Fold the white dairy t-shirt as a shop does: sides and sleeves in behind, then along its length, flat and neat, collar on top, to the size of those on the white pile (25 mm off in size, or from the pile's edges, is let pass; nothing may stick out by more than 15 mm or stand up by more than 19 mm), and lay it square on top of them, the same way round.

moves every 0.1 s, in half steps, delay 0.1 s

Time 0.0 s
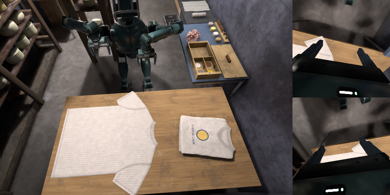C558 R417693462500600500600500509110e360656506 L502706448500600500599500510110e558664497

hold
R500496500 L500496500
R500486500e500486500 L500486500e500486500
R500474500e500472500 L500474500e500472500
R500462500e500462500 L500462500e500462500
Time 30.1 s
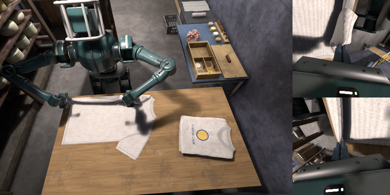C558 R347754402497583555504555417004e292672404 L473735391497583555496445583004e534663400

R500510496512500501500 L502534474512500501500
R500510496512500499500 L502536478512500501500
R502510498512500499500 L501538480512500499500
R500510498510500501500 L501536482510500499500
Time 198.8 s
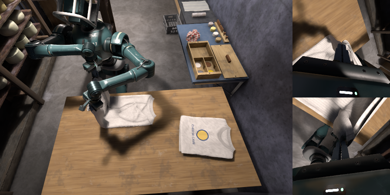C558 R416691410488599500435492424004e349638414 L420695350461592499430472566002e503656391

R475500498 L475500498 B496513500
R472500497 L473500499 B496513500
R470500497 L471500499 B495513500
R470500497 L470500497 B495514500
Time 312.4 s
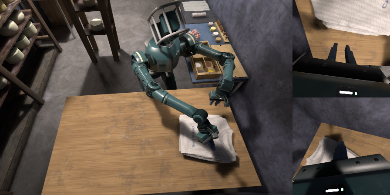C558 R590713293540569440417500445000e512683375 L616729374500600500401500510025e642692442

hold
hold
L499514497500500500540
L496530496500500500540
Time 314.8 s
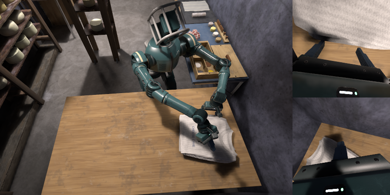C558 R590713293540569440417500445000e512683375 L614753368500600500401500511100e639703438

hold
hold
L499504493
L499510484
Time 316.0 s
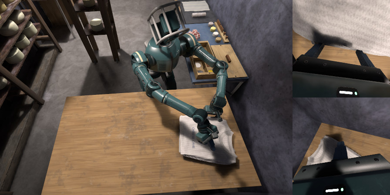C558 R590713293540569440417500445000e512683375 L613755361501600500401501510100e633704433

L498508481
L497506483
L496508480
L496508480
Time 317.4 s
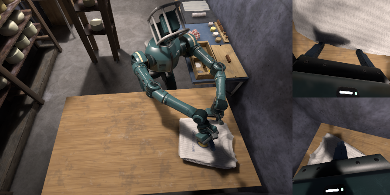C558 R590713293540569440417500445000e511683375 L613753355500600500401500511100e627702429

L504456520
L504450524
L503450526
L503450526
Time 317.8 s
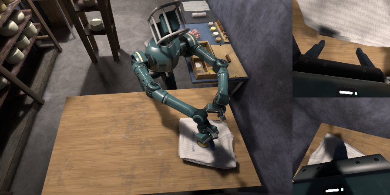C558 R590713293540569440417500445000e512683375 L613743360500600500401500511100e631698432

L505448527
L502450528
L503452526
L503472517
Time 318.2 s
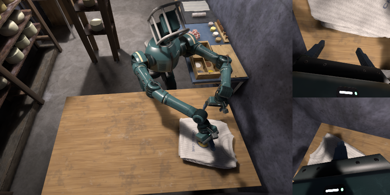C558 R590713293540569440417500445000e512683375 L614732366500600500401500511100e635693435

hold
hold
hold
L500500500
hold
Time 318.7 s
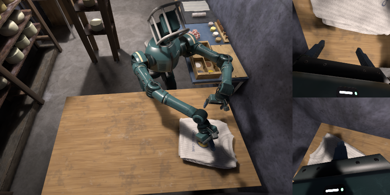C558 R590713293540569440417500445000e512683375 L614729367500600500401500510100e637691437

L495506484
L486520457
L479530438
L478532431
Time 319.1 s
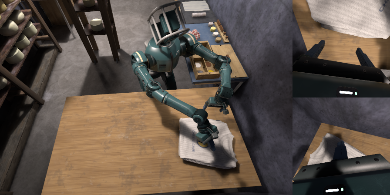C558 R590713293540569440417500445000e512683375 L612732361500600500401500510100e633692433

L482526442
L487518458
L491514469
L492514471
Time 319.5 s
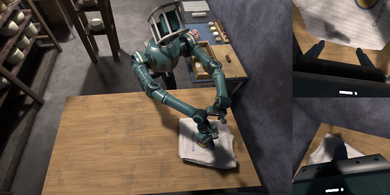C558 R590713293540569440417500445000e512683375 L609737350500600500401500510100e617693424

L492512471500500500500
L494508481e410502480
R500500500 L496504494e456502494
Le492502498
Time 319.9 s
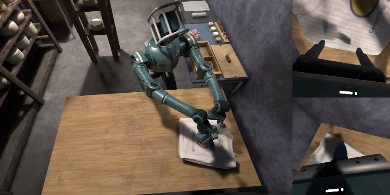C558 R589713293540569440417500445000e512683375 L607739346500600500401499511100e599694420

hold
hold
hold
hold
L500508500e515508501
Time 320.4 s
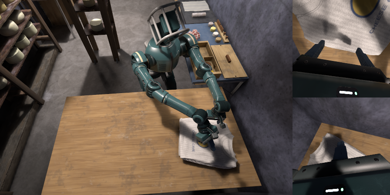C558 R590713293540569440417500445000e512683375 L607740346500600500401500510100e598694419

L498516499e525514504
L500514500e520510505
Le507502504
hold
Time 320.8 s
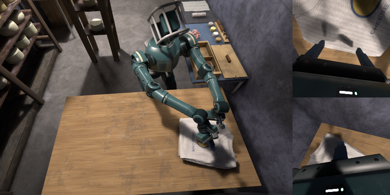C558 R590713293540569440417500445000e512683375 L607742345500600500401500510100e602696420

hold
L499502493491500500500
L497506487481500502500
L497508487476500504500e586530525
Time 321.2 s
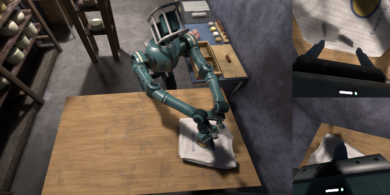C558 R590713293540569440417500445000e512683375 L607742345500600498401500511100e606696421

L494506486474500503500
L495506484473500505500
L495508484473500505500
L495508484474500503500
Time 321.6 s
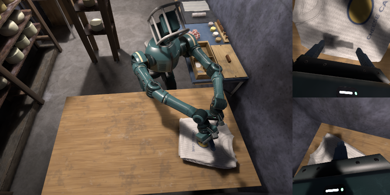C558 R590713293540569440417500445000e512683375 L606744342498598479401500511100e621702426

L495508484474500503500
L496514489480500504500
L497524496
L498522499
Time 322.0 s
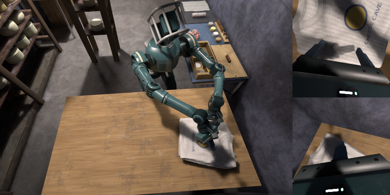C558 R590713293540569440417500445000e512683375 L605746339496592462401500510100e629707430

L500510500
hold
hold
L500502500
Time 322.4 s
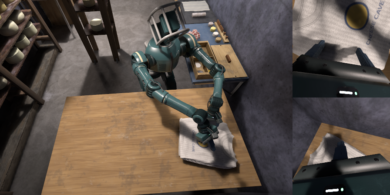C558 R590713293540569440417500445000e512683375 L605749339496592461401500510100e629709431

L500510500
L500520500
hold
L500506500
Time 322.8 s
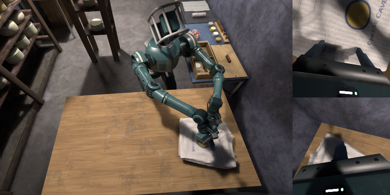C558 R590713293540569440417500445000e512683375 L605751339496592461401500510100e629710431

L500502500
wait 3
L500504500
L500508500
hold
hold
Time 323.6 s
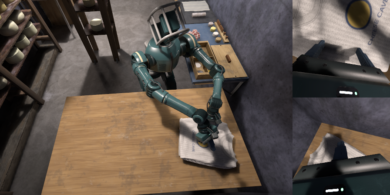C558 R590713293540569440417500445000e512683375 L605752339496592461401500510100e629710431

L500502500
hold
hold
L500504500
L500508500
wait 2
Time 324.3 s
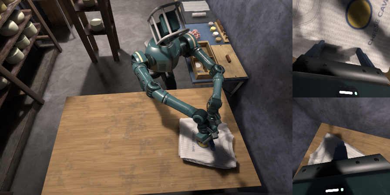C558 R590713293540569440417500445000e512683375 L605753339496592461401500510100e630711431

hold
hold
L500508500
L500510500
L500510500
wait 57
L502510505
L502510510
L504510515
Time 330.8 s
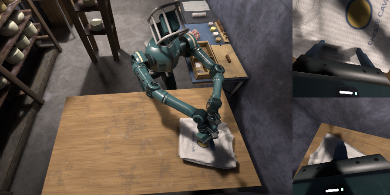C558 R590713293540569440417500445000e512683375 L605753339496592461401500511100e630711431

L504510518
L504510518
L504508515
hold
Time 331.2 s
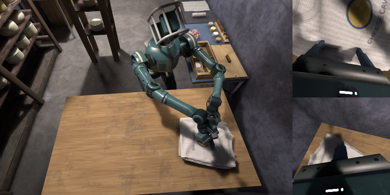C558 R590713293540569440417500445000e512683375 L605753342496592460401500510100e633712433

L502508505
L502508505
hold
hold
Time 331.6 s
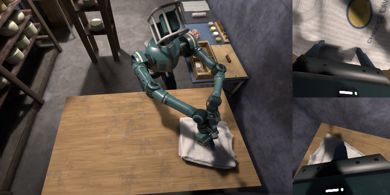C558 R590713293540569440417500445000e512683375 L605753342496592460401500510100e634712434

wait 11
L501508498
L500508491
L500508487
L497506483
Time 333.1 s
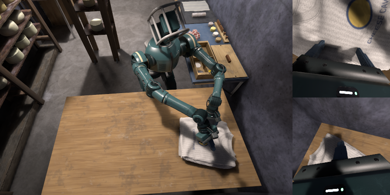C558 R590713293540569440417500445000e512683375 L605753342496592461401500510100e633712433

L497506483
L497504483
L497496487
L500484496500500500490
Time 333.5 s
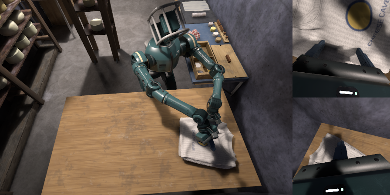C558 R590713293540569440417500445000e512683375 L605753339496592461401500510100e630711431

L504460504498500499490
L511440514498500499490
L521430530500500500481
L530434548500500500465
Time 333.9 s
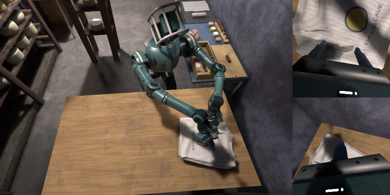C558 R590713293540569440417500445000e512683375 L606745340496592461401500510090e631707432

L539440562
L545446567500500500472
L544456569
L544466569
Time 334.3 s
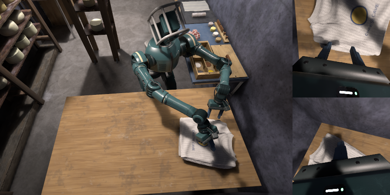C558 R590713293540569440417500444000e512683375 L614732352496592460401500510055e643702441

L539478562
L530488551
L522496538
L514498525
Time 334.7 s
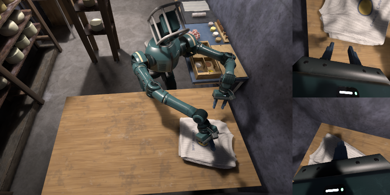C558 R590713293540569440417500444000e512683375 L622726366496592460401500510045e652702452

L507498513
hold
hold
L508506488
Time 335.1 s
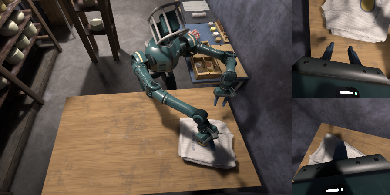C558 R590713293540569440417500445000e512683375 L624726369496592461401500510045e654702455

L517510475
L524516465
L529520461
L533526456
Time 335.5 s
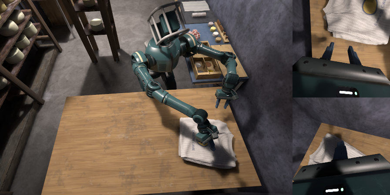C558 R590713293540569440417500445000e512683375 L627728365496592461401500510045e652702453

L535532453
L536536451
L535540453
L531542455
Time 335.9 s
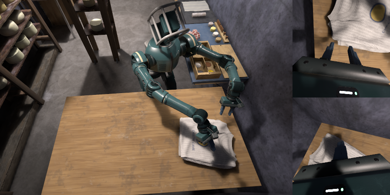C558 R590713293540569440417500445000e512683375 L635735355496592461401500510045e648704447

L529542459
L525538463
L521532470
L513518484
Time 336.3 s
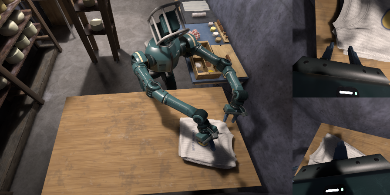C558 R590713293540569440417500445000e512683375 L641744346496592461401500510045e642706441

hold
hold
hold
hold
L500506500
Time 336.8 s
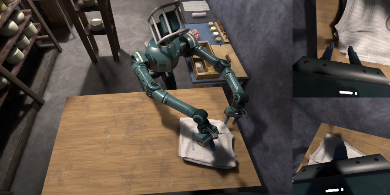C558 R590713293540569440417500445000e512683375 L643746344496592461401500510045e640707439

L500512500
L500516500
L500520500
L502522501
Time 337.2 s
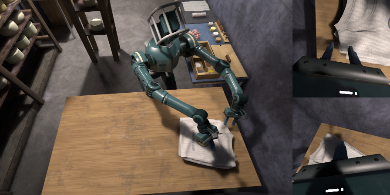C558 R590713293540569440417500445000e512683375 L643749343496592461401500510045e641708439

L502522501
L500516500
L500514500
hold
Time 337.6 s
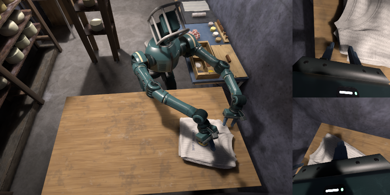C558 R590713293540569440417500445000e512683375 L643753344496592461401500510045e641710440

hold
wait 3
L499506502503500499494
L495508502503500499489
L493508501500500500500
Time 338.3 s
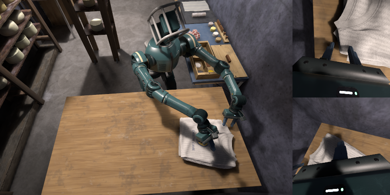C558 R590713293540569440417500445000e512683375 L643753344496592461401500510042e641710440

L496506500500500500495
L496506500
L496506500501500498495
L495506502
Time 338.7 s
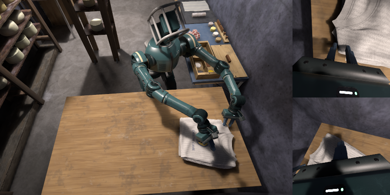C558 R590713293540569440417500445000e512683375 L641753344496592461401500510029e641711440

L495506502500500500494
L493506501
L497506501501500498494
L495506502
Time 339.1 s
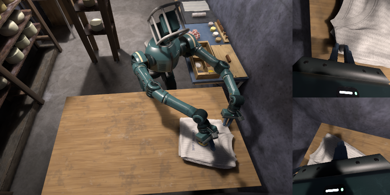C558 R590713293540569440417500445000e512683375 L640753344496592461401500510018e641711440

L495506502501500498494
L493506501502500501494
L493506501
L495506502
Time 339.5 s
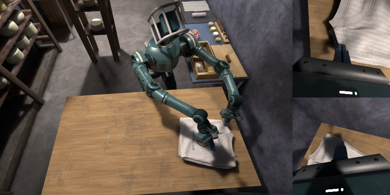C558 R590713293540569440417500445000e512683375 L639753344496592461401500511003e641711440

hold
hold
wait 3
L495502497500500500500
L492498494
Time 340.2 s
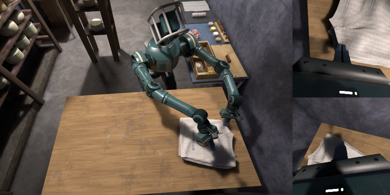C558 R590713293540569440417500445000e512683375 L638753344496592461401500510003e641711440

L489492490497502501500
L487486489496502500500
L487480487495500502500
L486478484495500502495
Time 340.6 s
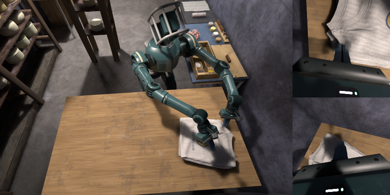C558 R590713293540569440417500445000e512683375 L636752342496591459401500511002e640710440

L486478484493500501500
L487478485
L490480488496500500500
L490482488496500500500
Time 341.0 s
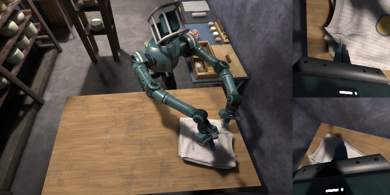C558 R590713293540569440417500445000e512683375 L633747339495589455401500511002e639709438

L492486489496500500500
L493490492497500501500
L496494496
hold
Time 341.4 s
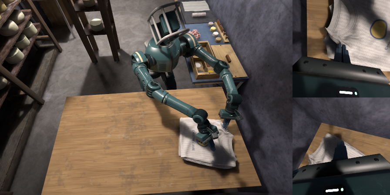C558 R590713293540569440417500445000e512683375 L632744337495588453401500511002e638708437

hold
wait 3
L499502502
hold
hold
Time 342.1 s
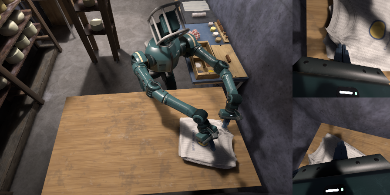C558 R590713293540569440417500445000e512683375 L631743337495588453401500511002e638707437

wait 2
R501500507500498500500 L497496496498500499500
R499502515500494500510 L495492493497500501500
R499502520501492503506 L493488492497502501500
R499502520501490503504 L491486491496502500500
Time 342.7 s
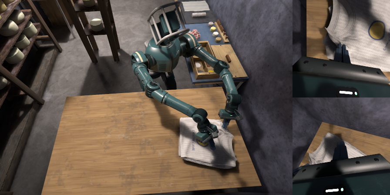C558 R590713294541569441418500443004e510682374 L631743336495587452401500511002e638707437

R501502525502488501500 L489486490
R499502529500488500505 L487484489496502500500
R500504531500488500500 L486482488495502502500
R501506534501486503503 L487480487495502502500
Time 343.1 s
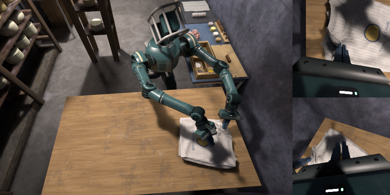C558 R590714300545570445423499436007e504681373 L628740334494586449401500512002e636706436

R500506536501484503500 L487480487495502502500
R499508538502484501503 L485480486493502501500
R500510540502484501500 L483478485493502501500
R499510542501482503503 L482476482493502501500
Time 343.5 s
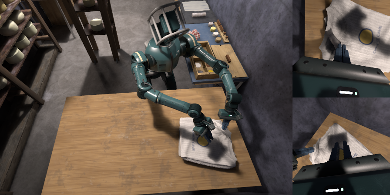C558 R590715308550571450431499428013e497680372 L625735331492584446401499514002e635705434

R499512542501482503500 L482476482493502501500
R501514543504482502500 L483474485493502501500
R500516545504482502500 L484474483493502501500
R499516547501480503505 L482474482493502501500
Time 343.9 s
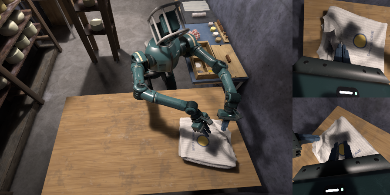C558 R590718317555572458441499419016e492681371 L621730327491581442401500515002e632703432

R499518547501480503500 L480474481493502501500
R502520546502480501503 L482474482493502501500
R502520546502480501500 L482476482493502501500
R500520545501482503500 L481476484493504501500
